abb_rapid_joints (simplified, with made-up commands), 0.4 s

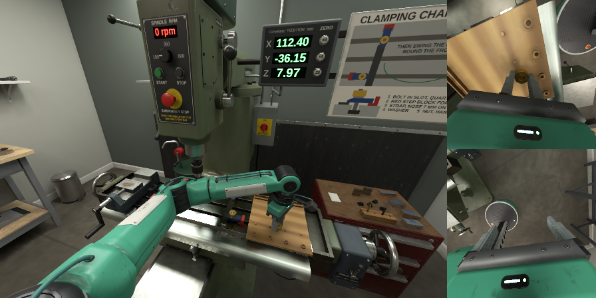R joints 162 71 -124 110 -57 116 -140, 393 -424 380, 0 0 -100, 0 -100 0, 110. L joints 72 28 -70 92 74 -101 136, 619 113 37, 0 0 -100, -97 25 0, 29. Torso joints 675. Base. Head 32 24. Camera 134 48 551, 77 49 -41, 53 -85 0
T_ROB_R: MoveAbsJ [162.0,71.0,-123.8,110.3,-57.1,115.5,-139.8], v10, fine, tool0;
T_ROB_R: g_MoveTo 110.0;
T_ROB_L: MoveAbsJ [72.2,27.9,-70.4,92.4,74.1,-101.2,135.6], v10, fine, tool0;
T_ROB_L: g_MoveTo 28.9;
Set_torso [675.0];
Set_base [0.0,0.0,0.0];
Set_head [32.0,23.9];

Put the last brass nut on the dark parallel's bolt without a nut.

T_ROB_R: MoveAbsJ [162.0,71.1,-123.8,110.6,-57.1,115.4,-139.7], v10, fine, tool0;
T_ROB_L: MoveAbsJ [71.8,35.5,-68.4,101.5,76.6,-102.8,141.0], v150, fine, tool0;
T_ROB_L: g_MoveTo 0.0;
Set_torso [676.7];
Set_base [0.0,0.2,0.0];
